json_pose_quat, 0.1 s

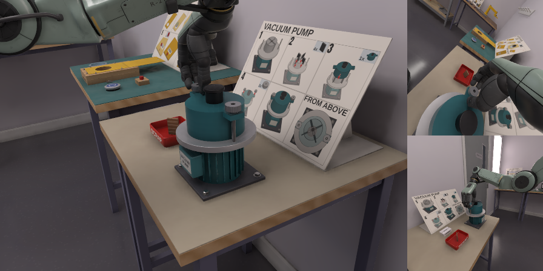R 672 -80 192, 1 0 -100, 13 99 0, 31, tips 19 31 148, 31 81 149, 8 81 150, -13 49 80. Base. Camera 344 -696 405, 43 79 -44, 86 -50 -6
{"arm": {"position": [0.672, -0.080, 0.192], "rotation": [0.004, 0.063, 0.998, -0.001], "gripper": 0.031, "thumb": [0.019, 0.031, 0.148], "index": [0.031, 0.081, 0.149], "middle": [0.008, 0.081, 0.150], "ring": [-0.013, 0.049, 0.080]}, "base": [0.000, 0.000, 0.000]}

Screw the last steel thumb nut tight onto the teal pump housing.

{"arm": {"position": [0.672, -0.080, 0.194], "rotation": [-0.003, 0.007, 1.000, -0.001], "gripper": 0.032, "middle": [0.008, 0.081, 0.149]}}
